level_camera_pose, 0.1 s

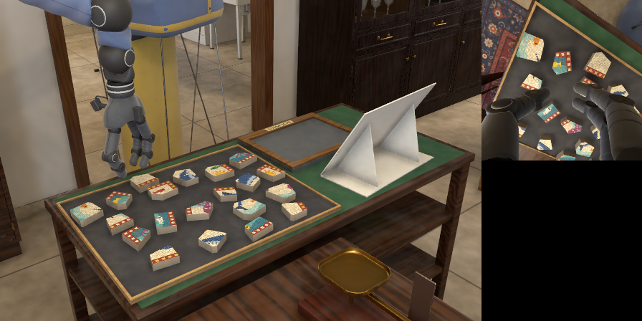R -275 580 1114, -1 100 0, 46 0 89, 39, tips 0 -32 177, 15 30 178, -15 30 178. Camera 710, -1 46 89, 100 2 0
R431645528499600500546500589039t500500500i500500500m500500500

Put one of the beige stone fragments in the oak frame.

R431647529499600500546500589040
